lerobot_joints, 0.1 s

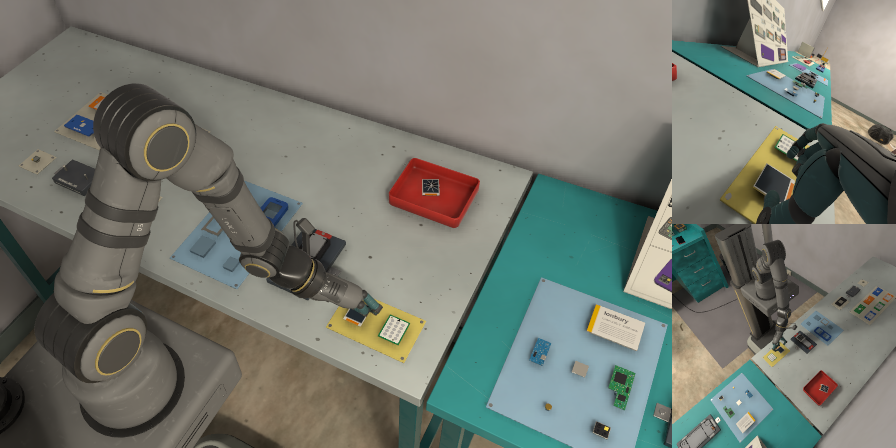R joints 9 31 -8 137 62 -33 18, 382 -187 35, 34 -3 -94, -2 -100 2, 29, tips 13 11 91, 13 68 92, 5 36 62. Torso joints 574. Base. Camera -122 -498 962, 53 36 -77, 49 -87 -7
{"j1.pos": 9.2, "j2.pos": 31.1, "j3.pos": -7.6, "j4.pos": 137.4, "j5.pos": 62.2, "j6.pos": -32.8, "j7.pos": 17.8, "grip.pos": 36, "thumb_x.pos": 13.0, "thumb_y.pos": 10.6, "thumb_z.pos": 91.0, "index_x.pos": 12.8, "index_y.pos": 67.8, "index_z.pos": 91.9, "middle_x.pos": 5.2, "middle_y.pos": 36.4, "middle_z.pos": 61.9, "t1.pos": 573.8, "forward.pos": 0.0, "left.pos": 0.0, "turn_left.pos": 0.0}

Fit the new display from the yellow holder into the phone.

{"j1.pos": 10.0, "j2.pos": 34.1, "j3.pos": -7.1, "j4.pos": 136.5, "j5.pos": 59.1, "j6.pos": -33.6, "j7.pos": 20.9, "grip.pos": 35, "thumb_x.pos": 12.3, "thumb_y.pos": 11.4, "thumb_z.pos": 91.0, "index_x.pos": 12.8, "index_y.pos": 68.0, "index_z.pos": 91.9, "middle_x.pos": 5.2, "middle_y.pos": 36.4, "middle_z.pos": 61.2, "t1.pos": 573.8, "forward.pos": 0.1, "left.pos": 0.0, "turn_left.pos": 0.0}
